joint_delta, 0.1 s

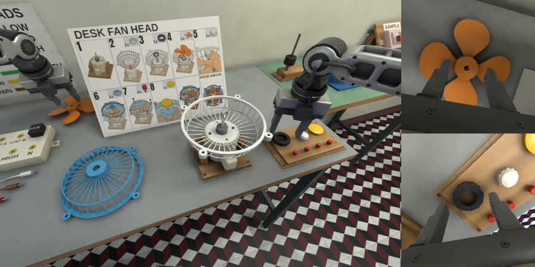R joints 88 47 -93 95 -91 86 -123, 473 -223 53, 0 1 -100, -16 -99 -1, 60. L joints 102 51 -122 57 101 -59 26, 589 477 55, 29 11 -95, 37 -93 1, 50. Torso joints 358. Base. Head 2 47. Camera 120 3 410, 68 3 -73, 4 -100 0

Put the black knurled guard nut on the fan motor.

R489499496497491488499500 B500500500 E499500
